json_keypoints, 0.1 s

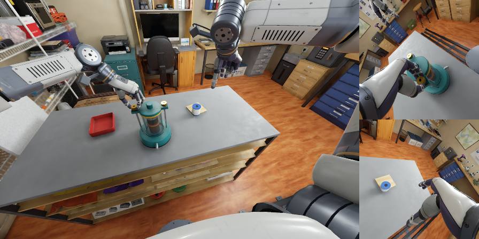R 535 -300 333, 0 0 -100, 65 -76 0, 96, tips 15 -12 123, 24 105 124, 6 106 125, -10 40 66, -21 39 60. L 588 68 229, -1 1 -100, 15 99 1, 17, tips 14 -31 124, 24 -63 126, 6 -63 125, -10 -40 61, -21 -40 55. Base. Camera 128 -20 568, 68 -18 -71, -26 -97 0
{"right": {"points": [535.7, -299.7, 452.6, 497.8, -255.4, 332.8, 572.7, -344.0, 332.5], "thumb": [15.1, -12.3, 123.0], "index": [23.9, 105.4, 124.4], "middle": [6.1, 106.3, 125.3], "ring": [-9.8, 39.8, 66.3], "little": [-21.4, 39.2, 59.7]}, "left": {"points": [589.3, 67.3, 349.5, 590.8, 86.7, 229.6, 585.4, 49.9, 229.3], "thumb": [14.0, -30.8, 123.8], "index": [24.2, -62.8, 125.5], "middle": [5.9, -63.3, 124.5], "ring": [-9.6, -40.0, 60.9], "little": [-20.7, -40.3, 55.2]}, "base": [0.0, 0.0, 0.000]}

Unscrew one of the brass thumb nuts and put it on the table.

{"right": {"points": [535.7, -300.3, 452.4, 497.8, -256.0, 332.5, 572.7, -344.6, 332.3], "thumb": [14.9, -12.0, 123.1], "index": [23.5, 105.5, 124.3], "ring": [-9.9, 40.0, 67.0], "little": [-21.0, 39.4, 60.0]}, "left": {"points": [587.9, 66.6, 350.0, 583.7, 77.6, 230.0, 591.1, 56.6, 229.9], "thumb": [18.1, -56.0, 114.0], "index": [21.7, -48.7, 120.6], "middle": [5.8, -52.3, 119.8], "ring": [-9.6, -40.0, 58.8], "little": [-20.4, -40.4, 54.0]}, "base": [0.0, -0.1, 0.000]}
